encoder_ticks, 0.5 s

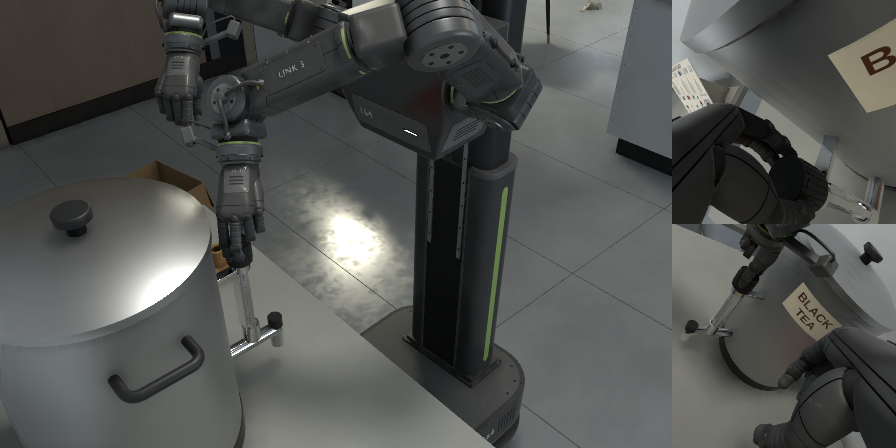R joints 119 51 -95 115 99 -65 26, 474 -108 343, 0 0 -100, 75 66 0, 21, tips 13 16 105, 13 63 105, 6 36 62, -8 34 56, -18 32 50. L joints 134 13 -134 95 98 -75 115, 559 118 270, 0 1 -100, -67 -74 0, 32, tips 13 -16 104, 20 -60 105, 5 -60 105, -8 -33 53, -18 -33 48. Torso joints 683. Base. Camera 957 815 875, -52 -62 -59, -74 67 -4
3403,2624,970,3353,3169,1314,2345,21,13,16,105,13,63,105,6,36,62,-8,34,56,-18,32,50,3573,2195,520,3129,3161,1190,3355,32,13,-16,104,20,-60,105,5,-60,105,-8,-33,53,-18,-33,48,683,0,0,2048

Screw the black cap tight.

3403,2625,970,3354,3169,1314,2345,22,13,16,105,13,62,105,6,36,62,-8,34,55,-18,32,50,3494,2488,649,3244,3055,1504,2587,17,13,-31,102,19,-51,103,5,-51,102,-8,-33,50,-17,-34,44,683,0,0,2048
